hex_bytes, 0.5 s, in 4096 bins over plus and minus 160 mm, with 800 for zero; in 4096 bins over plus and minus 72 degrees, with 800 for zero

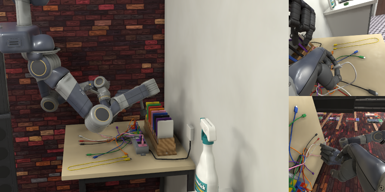R -115 539 1782, -12 62 78, -99 -6 -11, 17, tips 15 24 124, 15 69 126, 6 43 74, -10 40 66, -21 39 60. L -208 642 1792, -23 94 -26, -66 4 75, 0, tips 17 -35 106, 19 -54 108, 6 -45 63, -10 -43 56, -22 -42 51. Base. Camera 739, 0 26 97, 100 1 0

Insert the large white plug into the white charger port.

8028017FC800800800D328008008008008008008008008008008008008008008006C78426C78FF9996D2FFF800800800800800800800800800800800800800800800800800800
